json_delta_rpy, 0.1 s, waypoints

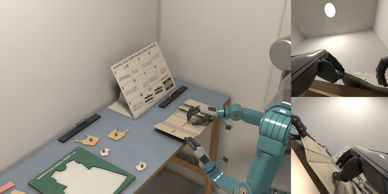R 543 -45 30, 63 32 -71, 63 33 71, 22, tips 14 28 124, 21 65 125, 4 66 125. L 476 96 30, 91 -38 16, -8 -55 -83, 1, tips 12 -40 123, 20 -49 123, 5 -62 126. Base. Camera -129 1274 1056, 50 -69 -52, -81 -59 0

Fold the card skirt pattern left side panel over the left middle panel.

{"right": {"position": {"x": -0.9, "y": -0.6, "z": -10.6}, "rotation": {"roll": -0.4, "pitch": 0.9, "yaw": 0.0}, "grip": 0.47, "thumb": {"thumb_x": -0.2, "thumb_y": -23.8, "thumb_z": 1.5}, "index": {"index_x": -0.9, "index_y": 0.0, "index_z": 0.0}, "middle": {"middle_x": 0.0, "middle_y": -0.1, "middle_z": 0.0}}, "left": {"position": {"x": 1.0, "y": -8.4, "z": 8.9}, "rotation": {"roll": 5.2, "pitch": 0.0, "yaw": -0.4}, "grip": 0.00, "thumb": {"thumb_x": 9.9, "thumb_y": -26.5, "thumb_z": -12.3}, "index": {"index_x": -0.6, "index_y": 12.0, "index_z": -6.5}, "middle": {"middle_x": 0.0, "middle_y": 15.1, "middle_z": -7.5}}, "base": {"forward": -0.1, "left": 0.0, "turn_left": 0.0}}
